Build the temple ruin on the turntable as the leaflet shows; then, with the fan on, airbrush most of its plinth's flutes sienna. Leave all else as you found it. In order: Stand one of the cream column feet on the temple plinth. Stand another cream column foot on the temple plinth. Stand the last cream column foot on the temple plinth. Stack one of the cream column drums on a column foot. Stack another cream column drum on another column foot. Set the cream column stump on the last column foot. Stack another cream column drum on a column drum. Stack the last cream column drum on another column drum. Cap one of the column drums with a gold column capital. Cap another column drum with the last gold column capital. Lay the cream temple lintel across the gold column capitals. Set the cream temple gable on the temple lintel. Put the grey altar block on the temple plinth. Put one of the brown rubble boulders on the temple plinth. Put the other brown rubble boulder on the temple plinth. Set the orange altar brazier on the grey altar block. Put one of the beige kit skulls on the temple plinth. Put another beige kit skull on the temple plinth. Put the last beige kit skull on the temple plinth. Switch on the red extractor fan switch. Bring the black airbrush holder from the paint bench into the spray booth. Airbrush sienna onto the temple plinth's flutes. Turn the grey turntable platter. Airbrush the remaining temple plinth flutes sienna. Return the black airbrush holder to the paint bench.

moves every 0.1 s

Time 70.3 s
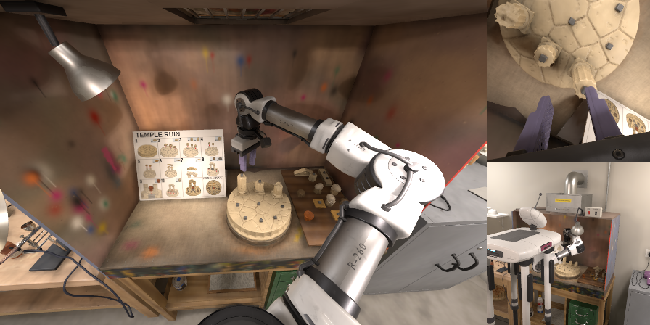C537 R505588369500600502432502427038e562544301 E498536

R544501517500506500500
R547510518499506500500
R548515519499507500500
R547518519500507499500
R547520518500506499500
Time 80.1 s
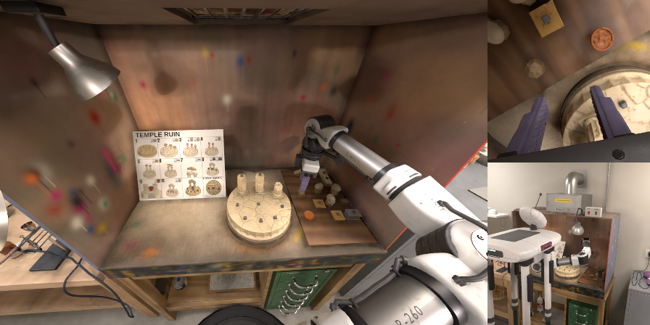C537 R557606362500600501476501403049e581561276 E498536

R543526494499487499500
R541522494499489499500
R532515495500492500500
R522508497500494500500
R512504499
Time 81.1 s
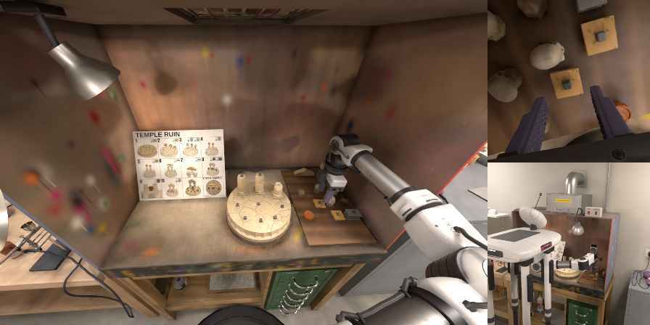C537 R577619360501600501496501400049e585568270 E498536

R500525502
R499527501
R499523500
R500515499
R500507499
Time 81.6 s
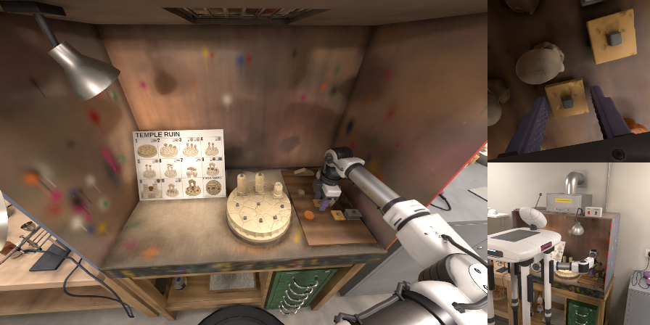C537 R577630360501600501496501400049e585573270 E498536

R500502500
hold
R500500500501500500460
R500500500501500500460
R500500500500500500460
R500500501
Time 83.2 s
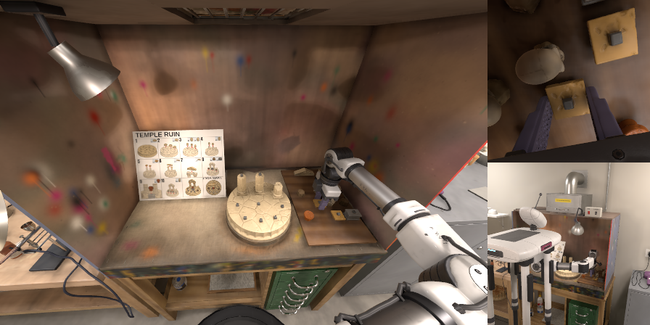C537 R577629360501600501496501400039e585573270 E498536

R486470501500499500500
R476465502500498500500
R468464503500498500500
R462468502499498500500
R458471503e493487515
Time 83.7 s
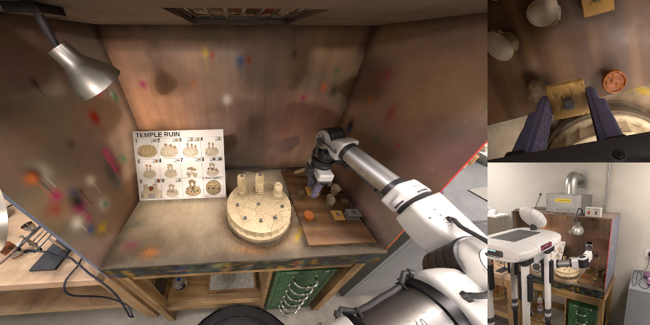C537 R563611361501600501499501400039e583563273 E498536

R458472503500499501500
R457474503500498501500
R456475503
R455477504499498500500
R455478503
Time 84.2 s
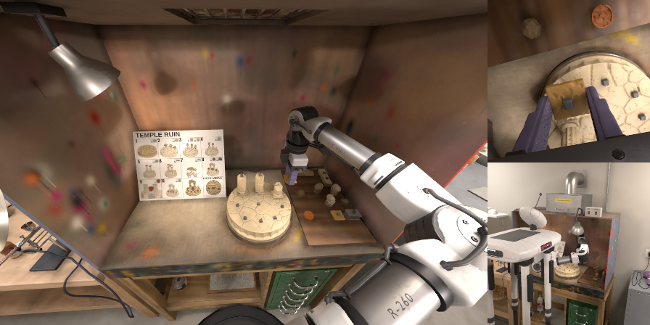C537 R539597363501600501502501400039e577556283 E498536

R455479503500498500500
R454480503500498500500
R453481503500498500500
R453482504
R455485504500499501500
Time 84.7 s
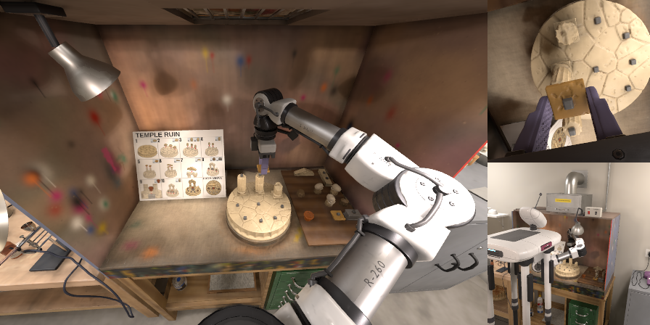C537 R514587365501600500505500400039e568548295 E498536

R457488503500498501500
R466492502
R477496501500499500500
R490499501
R497499501
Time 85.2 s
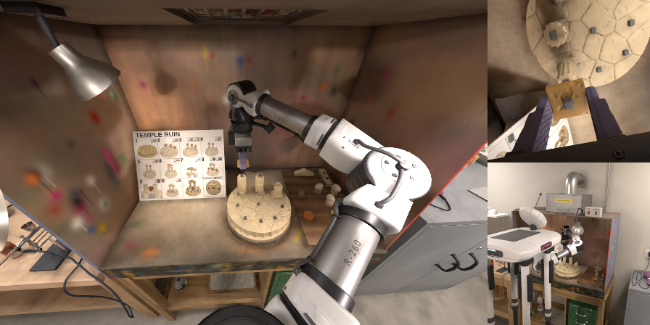C537 R498583366501600500508500400039e560545303 E498536

hold
hold
R498508500501501500500
R497517501501503499500
R497520501501503499500
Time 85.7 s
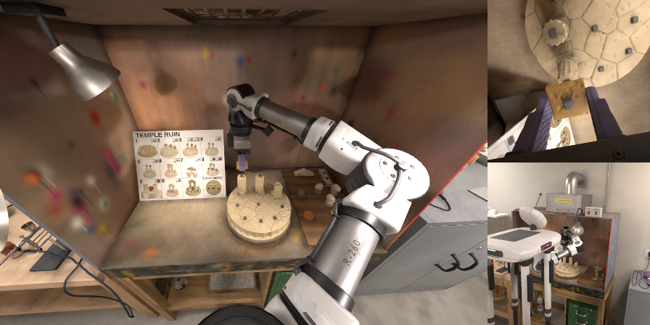C537 R497586366501600501505501400039e560546304 E498536

R497519500
R500515500
R501511500
R501510500
R500510499
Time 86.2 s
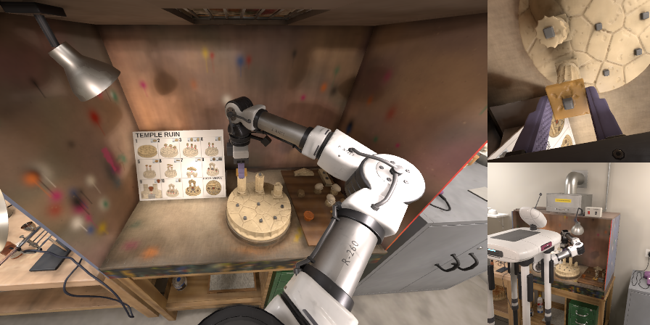C537 R497594366501600502505502400039e561549304 E498536

R500507499
hold
hold
R500502500
R500501500500500499510
R500501500500500499506
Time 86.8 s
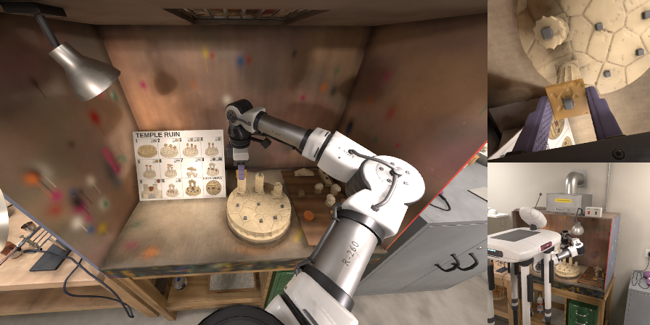C537 R497595366502600502505502400039e561550304 E498536

R500501500500500500500
hold
hold
hold
R500498500
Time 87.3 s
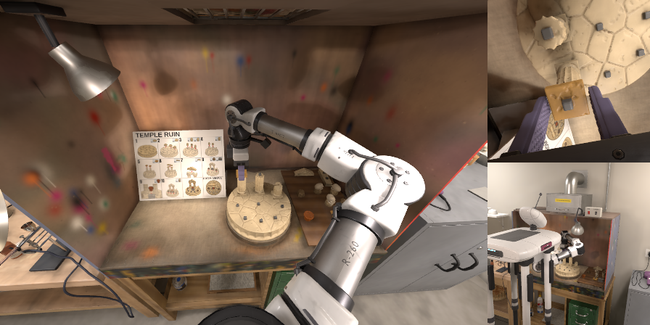C537 R497595366502600502505502400045e561550304 E498536

R501490500
R502481500
R510479498
R521482496
R534493493500501500500
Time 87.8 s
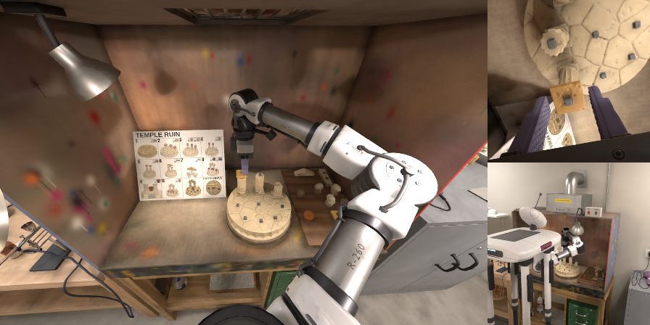C537 R502587365502600502505502400045e563546301 E498536

R544504490499501500504
R548513490
R548516490
R548518489500501500500
R548519489
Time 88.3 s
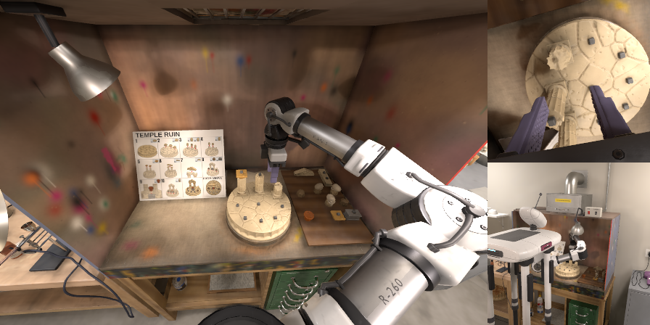C537 R527593360501600502503502400049e575553285 E498536

R547520490499501500500
R547520490
R547520490
R547520489
R548520489500501501500
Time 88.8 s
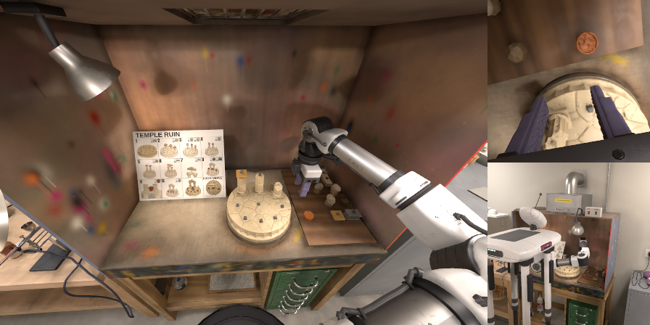C537 R553604354501600501502501400049e583561270 E498536

R548519490
R547519490
R547518490499501499500
R547516490
R544513490
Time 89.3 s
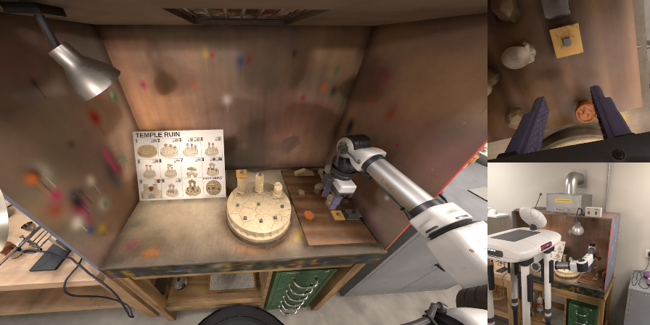C537 R579614348500600500500500400049e587567259 E498536

R534508492500500500500
R523505495
R512502498
hold
hold
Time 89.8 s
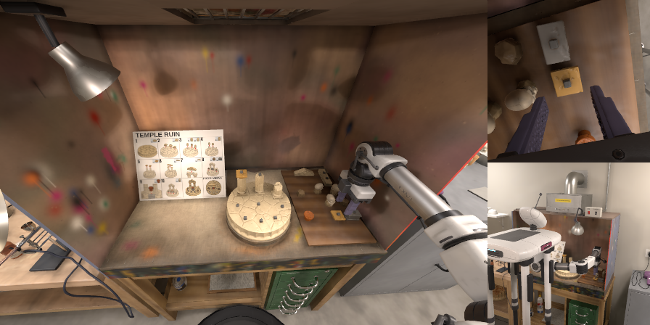C537 R590617345500600500500500400049e587569256 E498536

R500500500
R500502500
R500509501501501500500
R499518501
R500525501501500500500
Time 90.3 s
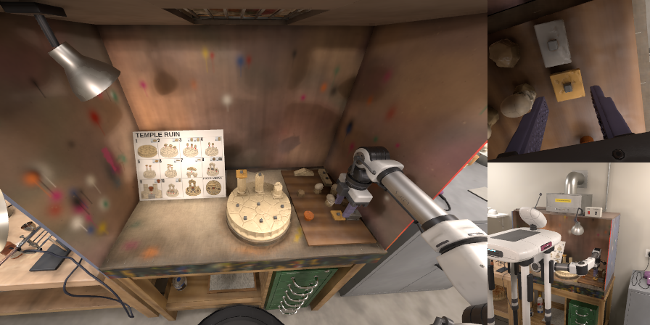C537 R590621346500600501500501400049e587571256 E498536

R500528500
R499523500
R500515500
R500508500
hold
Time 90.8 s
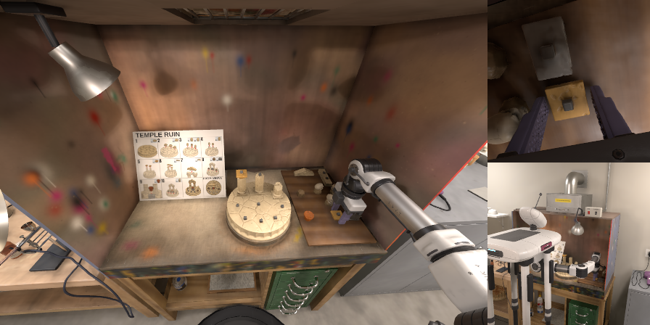C537 R590631346500600501500501400049e588576255 E498536

hold
R500499500500500500460
R500500500500500500460
R500500500500500500460
hold
R500500500500500500460
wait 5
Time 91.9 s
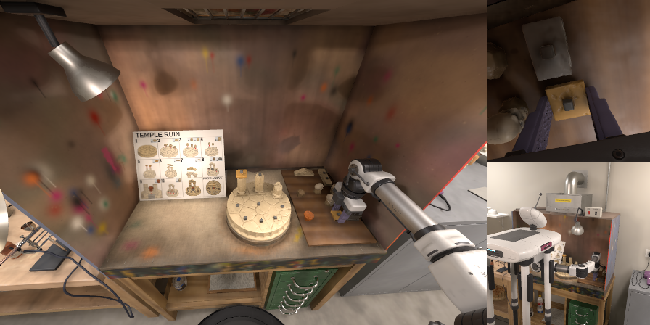C537 R590631346500600501500501400039e588576255 E498536

R498489501
R494477502
R484466505500499500500
R474462508
R465462510499499500500
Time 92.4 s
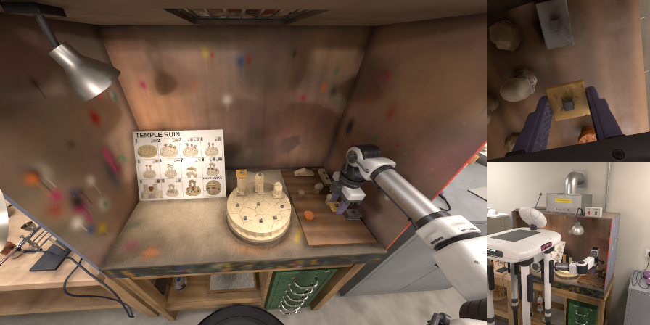C537 R583618348501600502501502400039e587569258 E498536

R460465511
R457468512500499500500
R455470513500498501500
R455472513
R454474513500499500500
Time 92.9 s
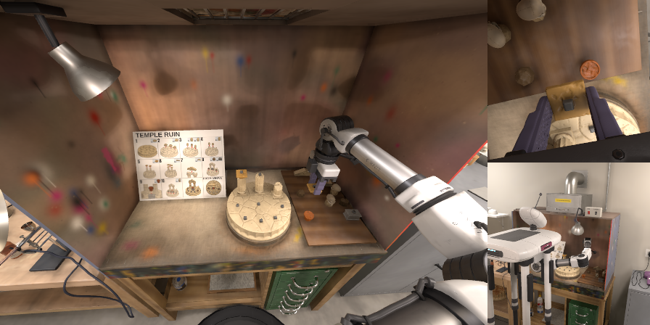C537 R560600355500600501503501400039e583559269 E498536

R453475513500498500500
R453476514
R453478514
R452480514499499500500
R451482514
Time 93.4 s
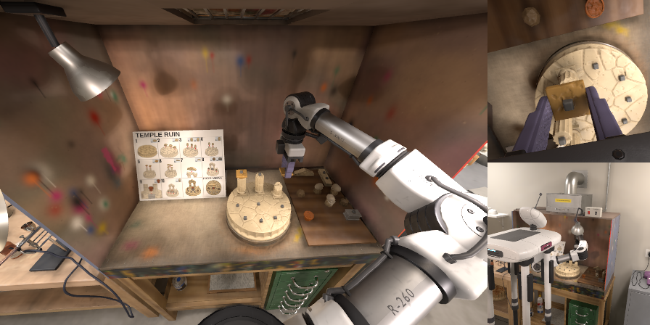C537 R534588362500600500505500400039e575550285 E498536

R454485513500499500500
R464490510
R476495507500499501500
R488498504
hold
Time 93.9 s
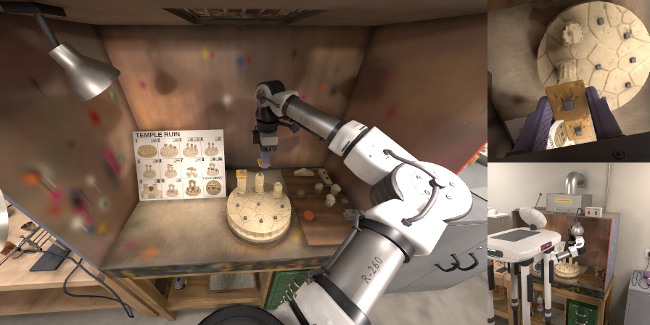C537 R517583367500600500507500400039e567546295 E498536

hold
hold
hold
R496508501501499499500
R493515502502499498500
R493519502502499499500
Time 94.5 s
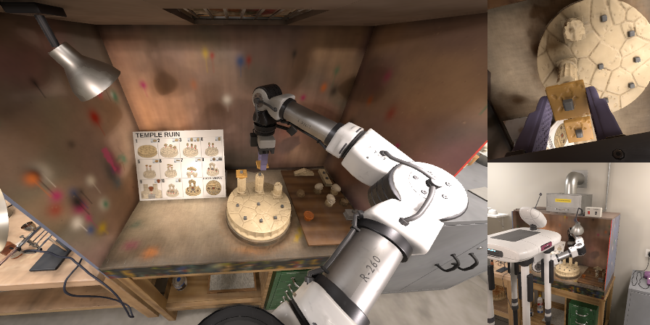C537 R515586368501600501508501400039e567547296 E498536

R495519501
R498515500501500500500
R500511499
R501510500
R501510500
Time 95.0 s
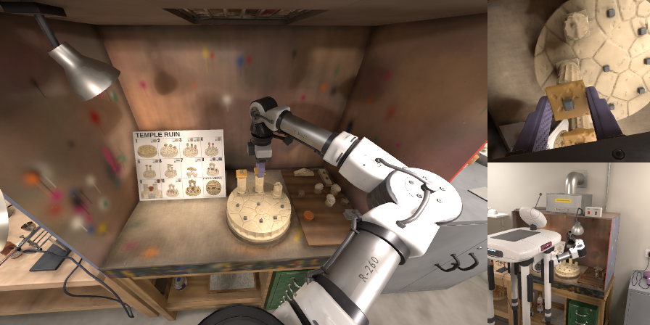C537 R514594368502600503508502400039e568551296 E498536

R500507500
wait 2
R500502500
R500501500500500500510
R501501500500500500506
hold
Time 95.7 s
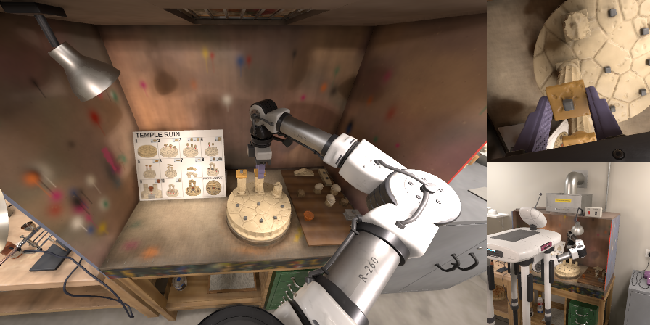C537 R514595368501600503508502400039e568551296 E498536

R500501500
R500499500
R500489500
R502480501
R511479505500500498500
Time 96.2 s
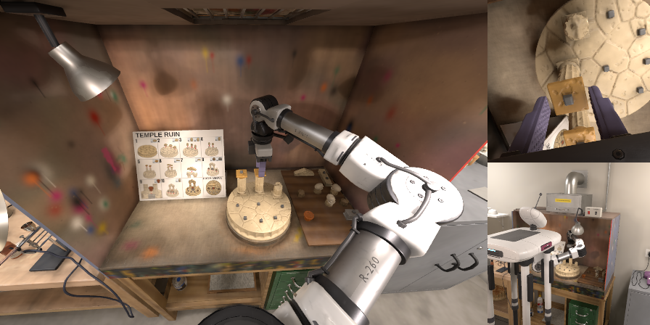C537 R515591368501600503508502400045e568550296 E498536

R523483510500501496500
R535495515500502495500
R543507519500502495513
R548516520500503494500
R549519520500503493500
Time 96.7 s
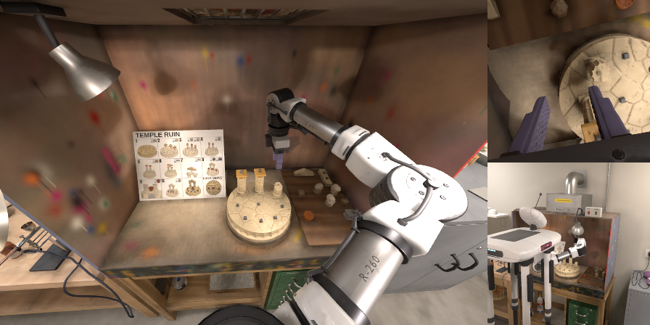C537 R531589375509600502506502400045e568549296 E498536

R548520520500502493500
R547521521500502494500
R547522521500502494500
R547522520500502493500
R547522520501502493500
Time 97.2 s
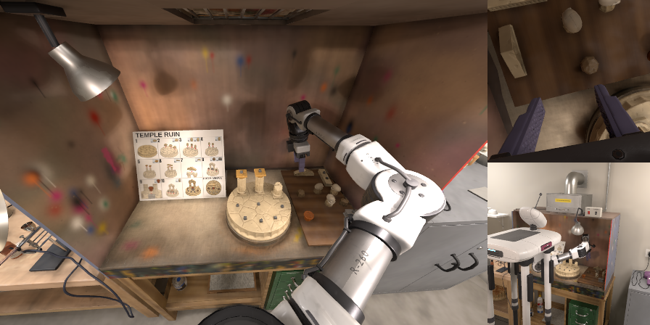C537 R560602387522598500501500400058e567554299 E498536

R547522521501502494500
R547522521500502494500
R547521521500502493500
R546518520500502493500
R544515520500502494500
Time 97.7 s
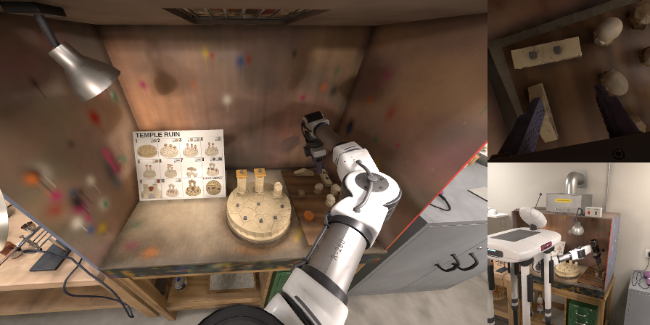C537 R586613398532595498496499400058e561562309 E498536

R535510516500501495500
R523506511500501496500
R512501506
R503500503
hold
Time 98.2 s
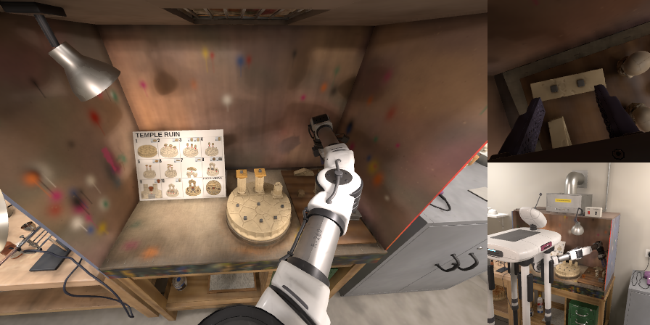C537 R598615402537593497494499400058e553566317 E498536

hold
R503507501501499499500
R507515501502499499500
R508522500502499500500
R507524500501499500500
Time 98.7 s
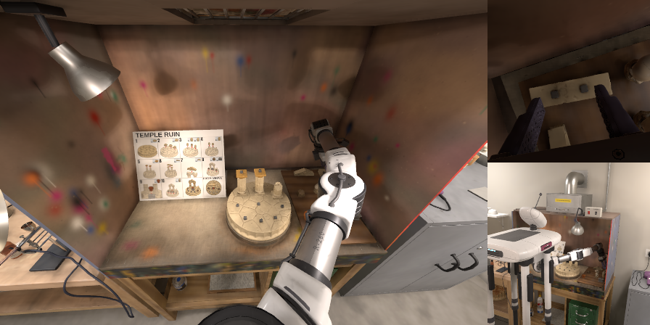C537 R600621403538593500496501400058e555569315 E498536

R503520501
R501513501
R500506500
hold
hold
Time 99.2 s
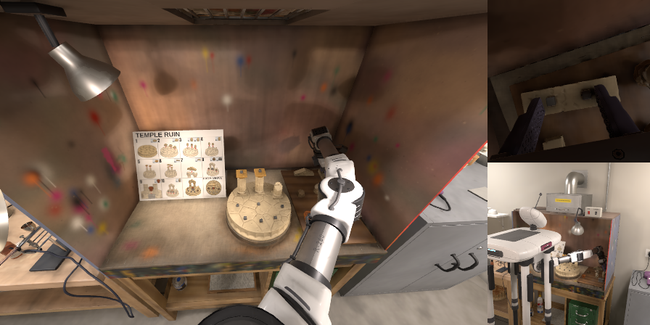C537 R601628403538593500496502400058e556572315 E498536

R500500500500500500460
R500500500500500500460
R500500500500500500460
hold
R500500500500500500460
R500500500500500500490
R500500500500500500490
R500500500500500500490
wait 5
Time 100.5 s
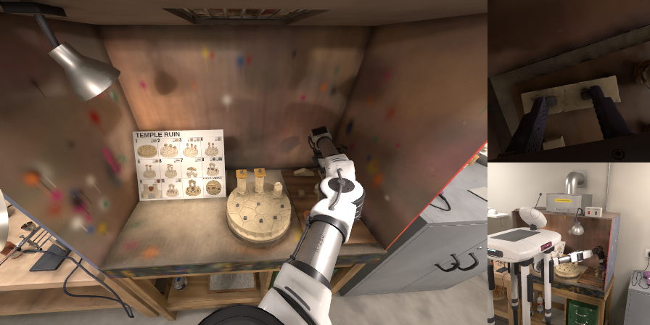C537 R601628403538593500496502400049e556572315 E498536

R498489500500497500500
R494477498500494500500
R484467494500487500500
R472464490500481501500
R464465486500478501500
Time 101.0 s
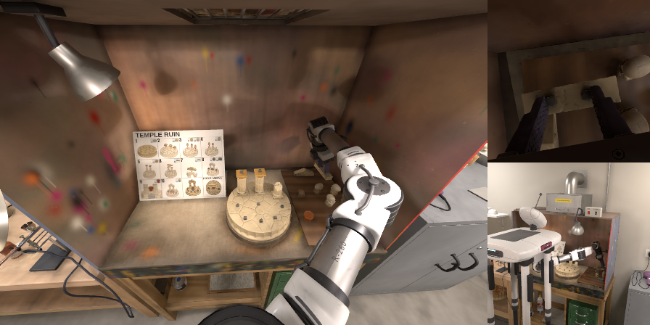C537 R592613400537592509519502402049e564562306 E498536

R459468484500477501500
R457470483499476501500e516481472
R456472483499476501500
R454474482499477501500
R453475482499477501500
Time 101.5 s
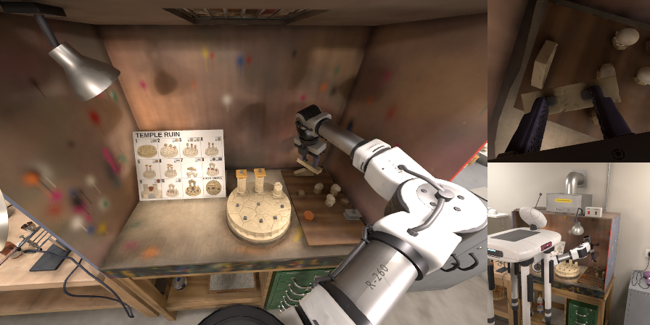C537 R568598390530593523559501419049e572551290 E498536

R453475482500476500500
R453476481500476500500
R452477481499476501500
R451479481499476501500
R451480481500477501500e502498494
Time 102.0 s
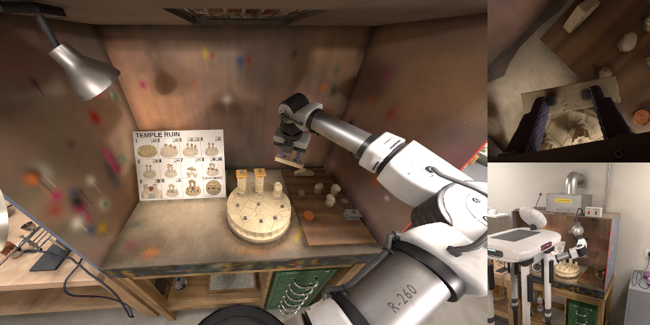C537 R542586380517593534588500453049e574545282 E498536

R450480481500477501500e504511502
R450481480499476500500e502513507
R450483480499476500500
R450485480500477501500
R453488480500478501500
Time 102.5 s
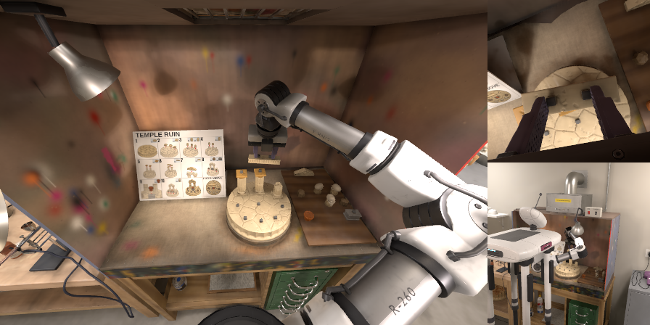C537 R515577369502593538600500495049e574548284 E498536

R463493484500483500500
R474496490500488500500
R487498495
R496499498499498501500
hold
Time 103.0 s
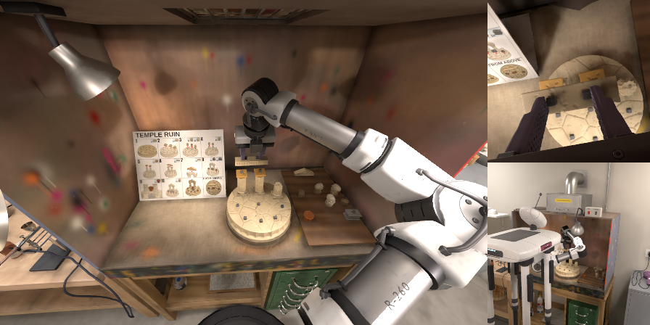C537 R506575365496593537600500510049e573548286 E498536

hold
R500508502501500500500
R500516504502500499500
R500520504502500499500
R500519503502499500500
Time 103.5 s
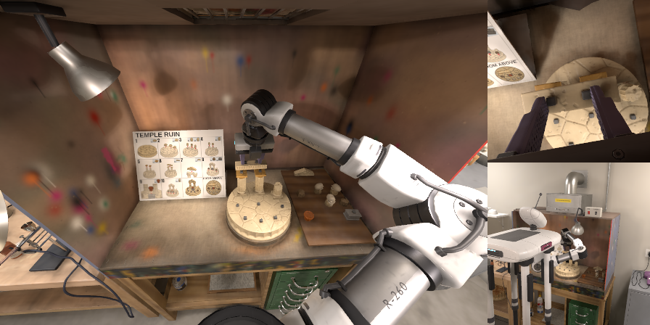C537 R506582366497592539599499510049e574550286 E498536

R500515502
R500510502
R500510501
R500511500
R500507500
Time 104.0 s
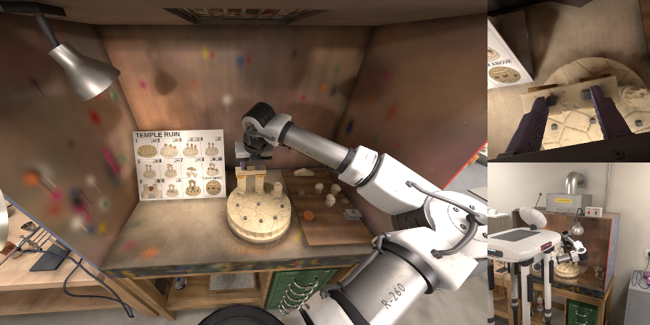C537 R506587367496592540599500511049e575554287 E498536

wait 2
R500502500
R501502500499500499510
R500502500499500499505
hold
R500500501
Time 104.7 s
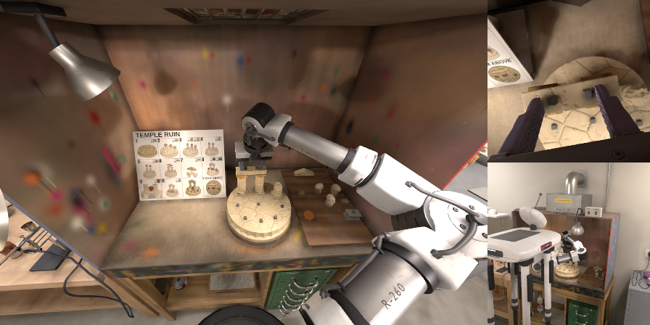C537 R506588367496592539599500511059e575554287 E498536

hold
hold
R500499500
R501490500
R502481501500502500500
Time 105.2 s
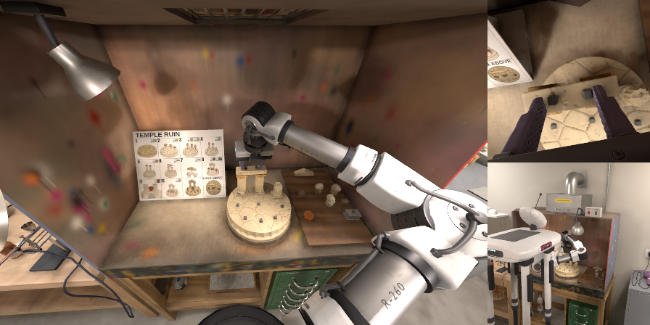C537 R506586367496592539599499511054e575553287 E498536

R510480506500508500500
R520486512498514500500
R531499519497520500500
R539512524497524500479
R542520526497526500500
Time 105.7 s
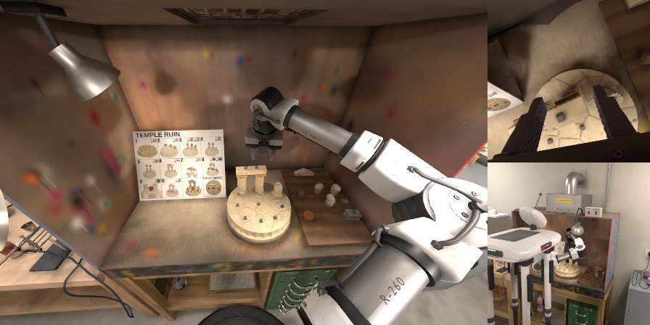C537 R519582374507593535598500482054e572548288 E498536

R542524525497527501500
R542526525497528501500
R542527524497528501500
R541527524498527501500
R540527524498527501500
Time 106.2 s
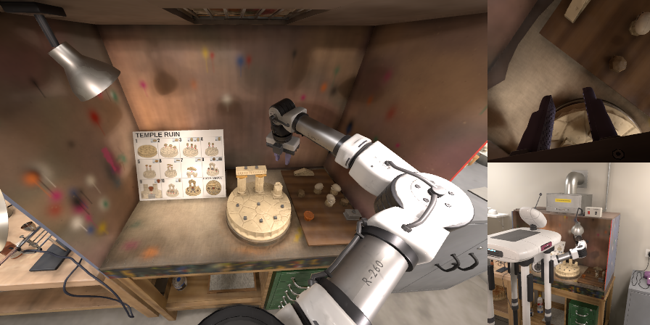C537 R539595387518595523579500439033e570552295 E498536

R540527525498527502500
R540528525498527502500
R540527525499527502500
R539525525499527502500
R538521525500526502500
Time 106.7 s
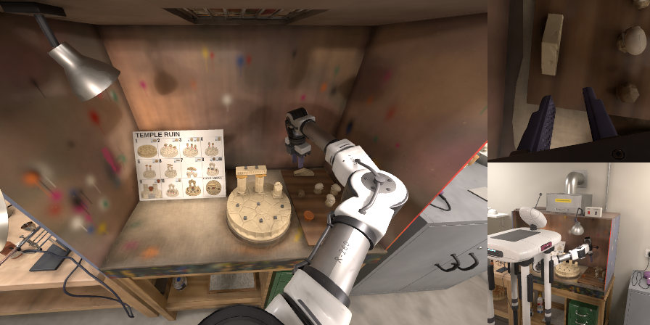C537 R564610401522597507534499406033e561560308 E498536

R536519524500524502500
R529514519500519502500
R520508514500513501500
R511503508501507500500
R504501503
